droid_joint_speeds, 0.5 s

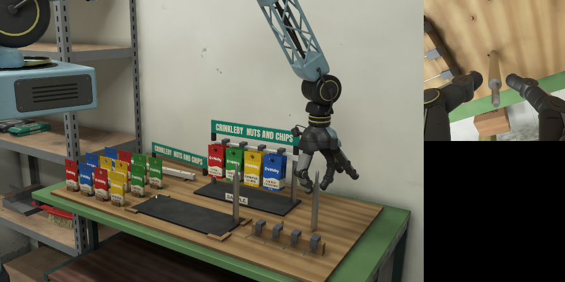R joints 9 65 -6 84 11 31 -14, 794 -175 156, 2 0 -100, 99 -13 2, 33, tips 0 -29 176, 30 125 157, 0 27 178, -30 122 159. Torso joints 870. Camera -186 -925 614, 60 75 -26, 78 -62 0

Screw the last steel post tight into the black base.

[0.00, 0.00, 0.00, 0.00, 0.00, 0.00, 0.00, 0.85, 0.000, 0.008, 0.000, 0.000, 0.000, 0.000, 0.000, -0.008, 0.000, 0.000, 0.000, 0.000, 0.000]
